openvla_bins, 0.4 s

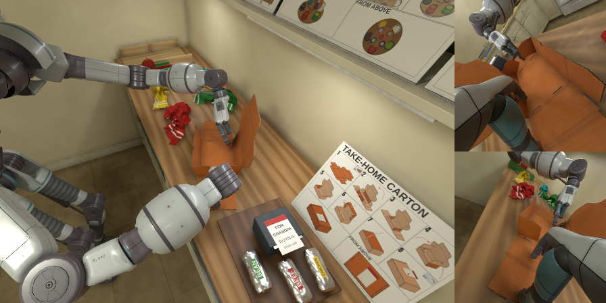R -39 160 941, -2 71 71, -4 -71 71, 50, tips 21 10 153, 21 106 154, 8 55 93. L -2 -94 1177, 28 64 72, -6 -73 68, 78, tips 22 7 153, 22 -129 152, 9 -54 93. Base. Camera 1659, 2 -71 -70

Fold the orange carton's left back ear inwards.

128 128 128 128 128 128 106 128 128 128 128 128 128 128 128 128 133 132 126 128 128 129 166 128 128 128 128 131 130 128 128 128 128 128 128
